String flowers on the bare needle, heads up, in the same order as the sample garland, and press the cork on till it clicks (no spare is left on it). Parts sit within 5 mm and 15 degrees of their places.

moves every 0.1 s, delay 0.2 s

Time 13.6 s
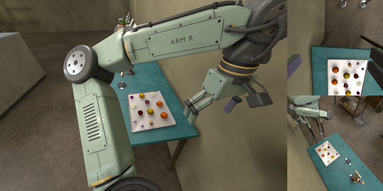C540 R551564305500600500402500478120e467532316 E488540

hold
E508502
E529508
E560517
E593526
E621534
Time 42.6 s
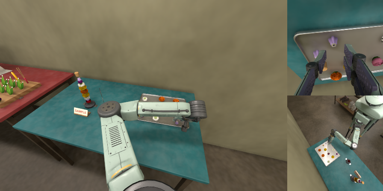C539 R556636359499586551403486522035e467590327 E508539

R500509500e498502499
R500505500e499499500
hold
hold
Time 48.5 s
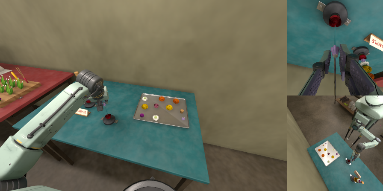C539 R443611364485587548404500471017e415587257 E508539

R500531500e502517495
R500516499
R500506500500500500515
R500501500
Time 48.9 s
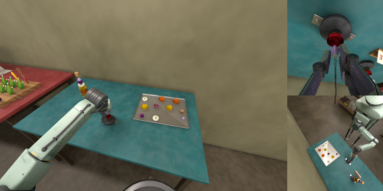C539 R443628364485587548404500471017e416595255 E508539

hold
hold
hold
hold
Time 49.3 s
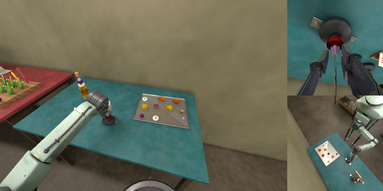C539 R443629364485587548404500471032e416595255 E508539

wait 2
R504499487
R509498474500500500523
R518497468e498501477
R527498471500501500500e499499486
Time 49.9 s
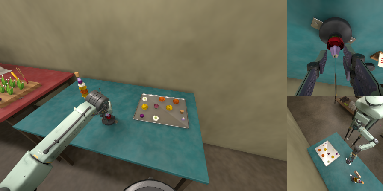C539 R444628361485587548404500471032e416596250 E508539

R538500488500504500500e500499507
R545501507499506499500e502499531
R550502514499506500500e503497542
R549502513500505500500e507498544
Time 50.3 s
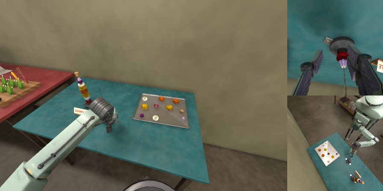C539 R458627353487586549403500474055e416596253 E508539

R549501511500504500500e508499543
R550501510500504499500e512497545
R550501510500505499500e514497544
R550501509500505500500e516496544
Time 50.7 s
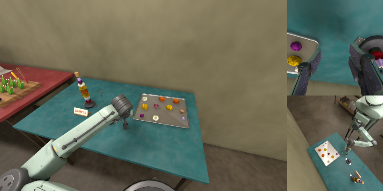C539 R479628358490587549402500481055e420594272 E508539

R549501509500505500500
R549501509500505500500
R549502509500506500500
R546502509500505500500e525497537
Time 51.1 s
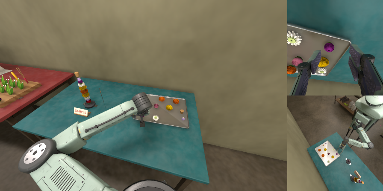C539 R501629363494587549401500488055e428593292 E508539

R538501507500504499500e522496529
R529500505500503499500
R515500503
R504500501501501500500
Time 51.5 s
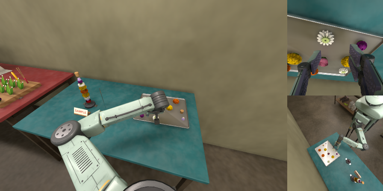C539 R519629366497587549400500495055e438592306 E508539

hold
hold
R500510503500505500500
R500520506500509500500
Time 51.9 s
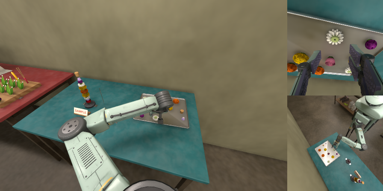C539 R521629367498587550400500496055e439592306 E508539

R499522505500506500500
R499519502500502500500
R500514501
R500509501
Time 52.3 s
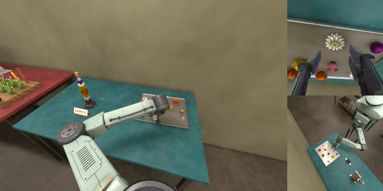C539 R521637369502587550400500504055e437597303 E508539

R500505500
hold
hold
R500500500500500500481
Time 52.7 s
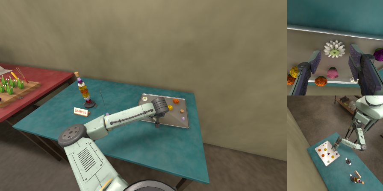C539 R521640369502587550400500505055e437599303 E508539

hold
hold
hold
hold
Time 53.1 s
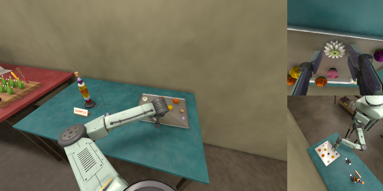C539 R521640369502587550400500505044e437599303 E508539

hold
hold
hold
hold
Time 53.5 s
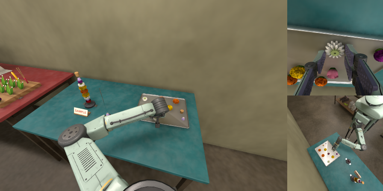C539 R521640369502587550400500505037e438599303 E508539

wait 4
R499485500e499489502
R496469500e497481502
R487459499500499500500e493478497
R476455499500497500500e489478491
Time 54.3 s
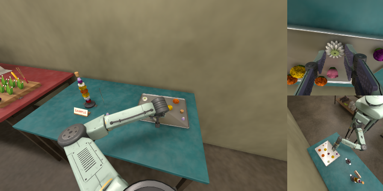C539 R521636369502587550400500505036e437595303 E508539

R466458499500495500500e485480484
R461461499500495500500e481482478
R460464498500495500500e484484478
R459464499500494500500e485485478
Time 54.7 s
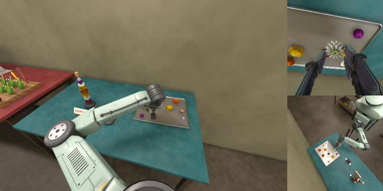C539 R509618368500587550400500499036e430586297 E508539

R458464499500494500500e486485477
R457464499500494500500e487485478
R458464498500494500500e490485480
R460465498500495500500e492486482
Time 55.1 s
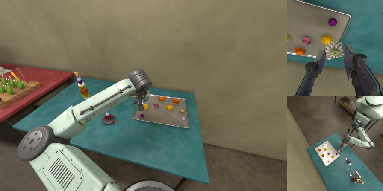C539 R491602367496586550400500491036e424580287 E508539

R458463499500495501500e493484483
R458464499500494501500e493475479
R458464499500494500500e493468474
R457465498500495500500e495473476
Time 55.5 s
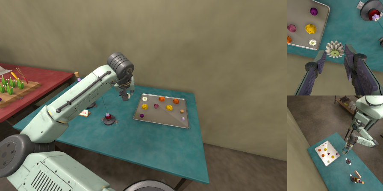C539 R473586366492587549401500484036e421572278 E508539

R454470498500494500500e497484483
R454478499500494501500e497491485
R459488499500495501500
R469497498500496500500
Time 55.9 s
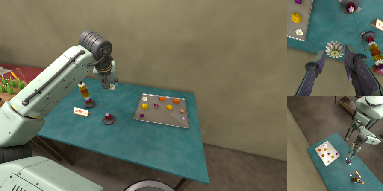C539 R454572365488587548403501475036e419564269 E508539

R483501500
R495500500
R500500500
hold
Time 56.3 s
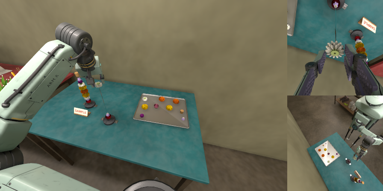C539 R443570365486587548404501471036e418565267 E508539

R500502500
R500507500
R500513500
R500517500
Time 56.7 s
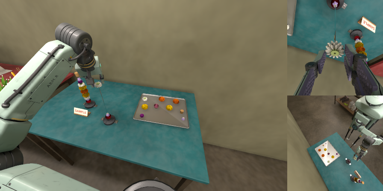C539 R443571365486587548404500471036e418566266 E508539

R500518500e498509496
R501525500e497512493
R501534500
R500543500
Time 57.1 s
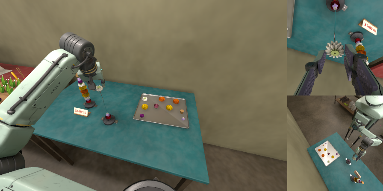C539 R443578365485587548404500471036e417570265 E508539

R500547500e497528491
R500550500
R500549499500500500497
R500548500500500500496e500527489
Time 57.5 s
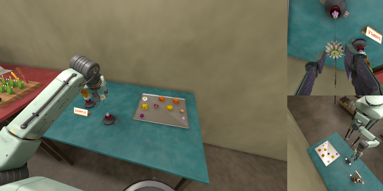C539 R443597365485587548404500471036e416582261 E508539

R500546500500500500509e501525489
R501538499500500500490e502520493
R500527500500500500510
R500515500500500500490
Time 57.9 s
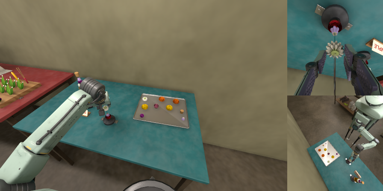C539 R443618365485587548404500471036e416594257 E508539

R500505499500500500515
hold
hold
hold
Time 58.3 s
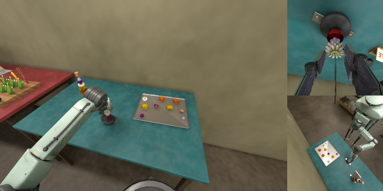C539 R443623365485586548404500471038e416596256 E508539

hold
hold
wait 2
R504499486
R510498472500500500511
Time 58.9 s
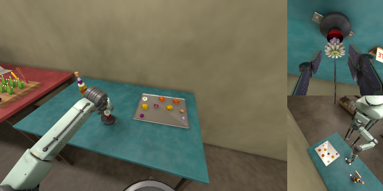C539 R443623365485586548404500471052e416596256 E508539

R520498469e499501482
R531500474500502500500e500501491
R541503493499503500500e501501515
R546505513499504499500e503497537
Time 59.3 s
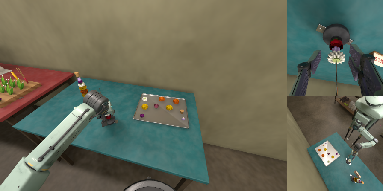C539 R450623354485586548404500471062e416597249 E508539

R548507526499504499500
R545506530500504500500
R542505533500504500500
R542505535500504500500e517495551
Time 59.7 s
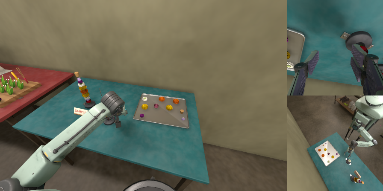C539 R469625360488587548403500476063e419596268 E508539

R541505536500504500500e520494549
R540505536501504500500e523498545
R538505536501504499500e525500541
R537505535501504499500e527499539
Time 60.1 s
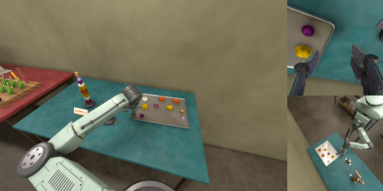C539 R486627375491587548402499482063e427594290 E508539

R530504528501503500500e522498530
R523502521501502500500e517497522
R511501511e510500511
R503500504e502501502
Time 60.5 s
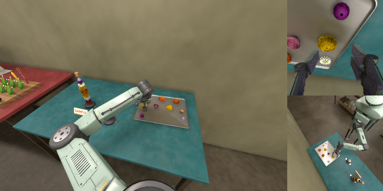C539 R501629389493587549401500486063e437593304 E508539

hold
hold
R500510503
R500520505
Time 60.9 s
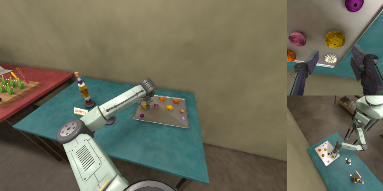C539 R503629391494587550401500487063e438593305 E508539

R500524504
R500520502
R499514500
R499509499
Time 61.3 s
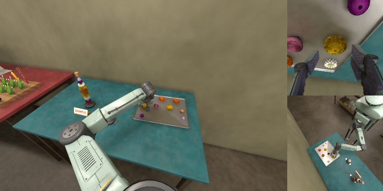C539 R503637393494587550401500487063e439598305 E508539

R500504500
R500502500
hold
R500500500
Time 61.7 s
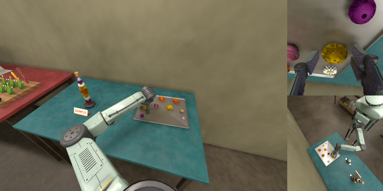C539 R503640393494587550401500487063e439600304 E508539

R500499500500500500478
Re500496501
R500500500
hold
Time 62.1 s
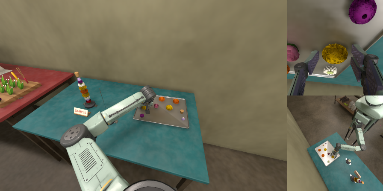C539 R503640393493587550401500487058e439599304 E508539

hold
hold
hold
hold
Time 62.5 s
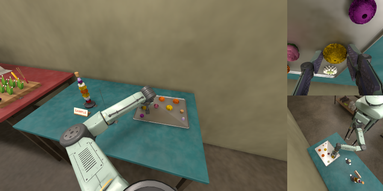C539 R503640393493587550401500487045e438599304 E508539

hold
hold
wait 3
R499487500
R498472499
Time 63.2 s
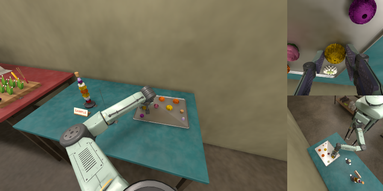C539 R503640393494587550401500487042e438599304 E508539

R492460496e494479499
R484456493500499500500e491477495
R477458489500498500500e487478489
R472462487500497500500
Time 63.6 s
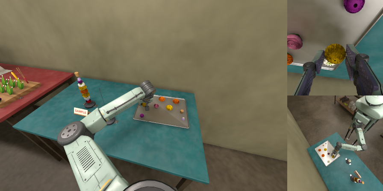C539 R500627391493586550401500487042e436592303 E508539

R468462486500497500500
R468462486499497500500
R468463486499497500500e486482481
R469464486500497500500e486480480
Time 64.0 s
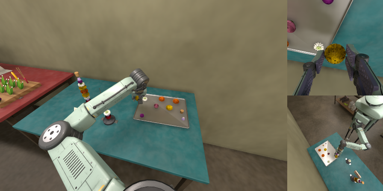C539 R488610385492586550402500483042e429584296 E508539

R469463486
R468463485500497501500
R467463485
R468463486499497500500e491480480
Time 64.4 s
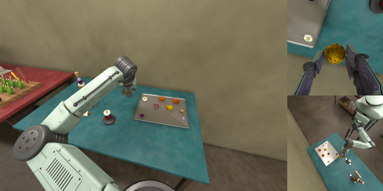C539 R474594379490586549402500479042e424577287 E508539

R468464486499497500500e491469474
R466464485500497500500e492470472
R464471483500497500500e493484475
R462477483500497500500e493493476
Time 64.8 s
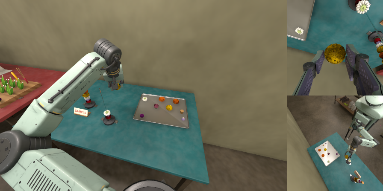C539 R460578372488587548403500475042e421566277 E508539

R467488485500497500500
R475497489
R487501494
hold
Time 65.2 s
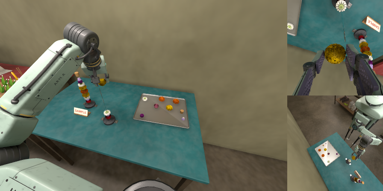C539 R446570365486587548404501471042e418566268 E508539

R500501500
hold
hold
hold
R500507500
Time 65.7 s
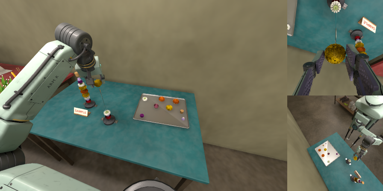C539 R443570364486587548404500471042e418566267 E508539

R500515499
R500519499
R500522500
R500533500e497518493
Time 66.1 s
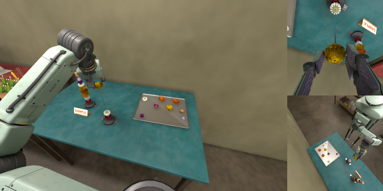C539 R443575364486587548404500471042e417570266 E508539

R500543500e497523491
R500550500
R501553500500500500500e499531491
R501553500e500530490
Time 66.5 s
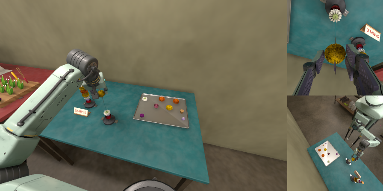C539 R443593364486587548404500471042e416580263 E508539

R500551499e501529489
R500543499e502524492
R500532500
R500517500
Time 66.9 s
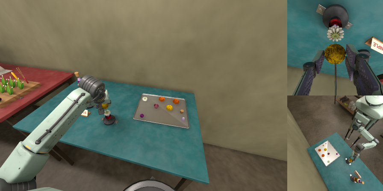C539 R443615364485587548404500471042e416593258 E508539

R500506500500500500518
hold
hold
hold
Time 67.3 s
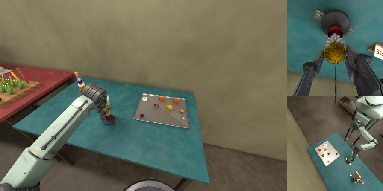C539 R443619364485587548404500471048e416596257 E508539

hold
hold
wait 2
R505499485
R511498471500500500503
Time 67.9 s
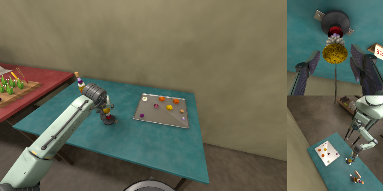C539 R443619364485587548404500471060e416595257 E508539

R522498469500501500500e498502481
R534501477500502500500e500500496
R543504497499503500500e501497520
R548505516499504500500
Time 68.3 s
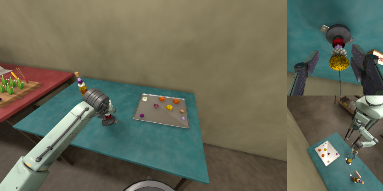C539 R453619353486586549404500472063e416597251 E508539

R549506527499505500500
R546506530500505500500
R545505532500504500500e515495551
R545505533500504499500e519494550
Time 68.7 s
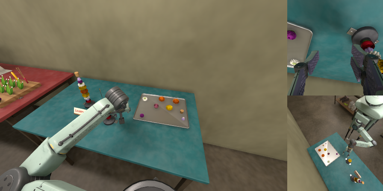C539 R473621362489587548402499478063e419595272 E508539

R545505534501504499500e523497548
R543506534501504500500e525498545
R544506535501505500500e527497543
R545505535501505500500e531498542
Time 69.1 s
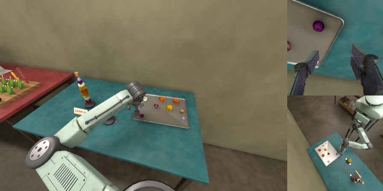C539 R492624377492587549401500484063e429593293 E508539

R545505535500504500500e533496540
R543506534500504499500e533497535
R543505535501505499500e536498533
R543505535501505500500e538498531
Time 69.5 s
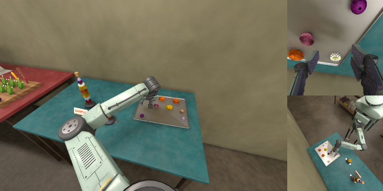C539 R512626393495587549400500490063e443591311 E508539

R543506534501504500500e540498529
R542506533501504500500e539498525
R535504528501504499500e533498519
R525502521501503499500
